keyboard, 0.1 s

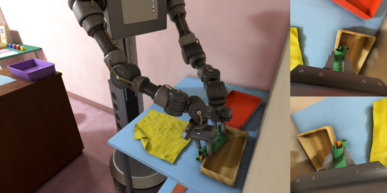R 209 580 538, 21 97 -15, -78 26 57, 30. L 309 575 649, 17 98 -14, 78 -22 -58, 24. Base. Camera 623, -3 49 87, 100 7 0

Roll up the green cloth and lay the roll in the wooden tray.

R> x5 L> x3
